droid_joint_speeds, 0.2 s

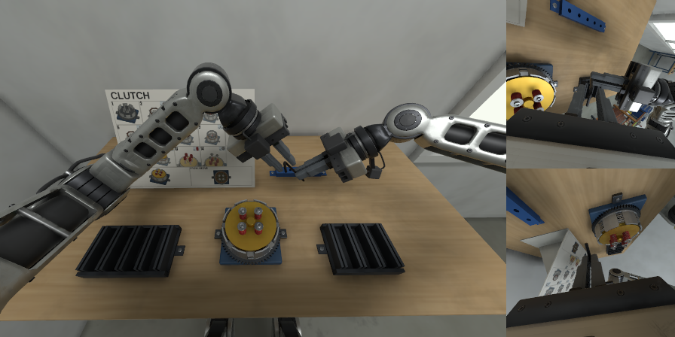R joints 76 65 -84 115 121 -51 125, 390 -115 1005, 0 77 -64, -100 0 0, 4. L joints 58 17 -51 110 77 -85 77, 383 -68 1046, -1 -64 -77, 0 -77 64, 22. Torso joints 438. Base. Head 0 47. Camera 120 0 1310, 68 0 -73, 0 -100 0

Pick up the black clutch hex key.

[0.00, 0.00, 0.00, 0.00, 0.00, 0.00, -0.01, 1.00, -0.09, -0.09, -0.15, -0.04, -0.23, 0.13, 0.02, 0.80, 0.000, 0.000, 0.000, 0.00, 0.00, 0.00]
